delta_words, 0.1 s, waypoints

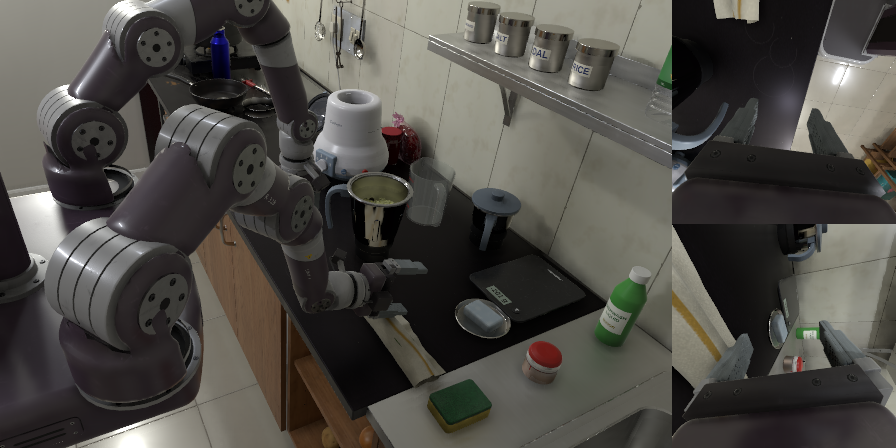R 188 697 794, 85 31 42, 27 -95 14, 94. L -52 642 950, 0 100 0, -90 0 -44, 70. Base. Camera 789, 3 57 82, 100 -6 0

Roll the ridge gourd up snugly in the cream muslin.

R left 9 near 4 tipaway 0 L down 1 away 1 tipaway 0 B500499500
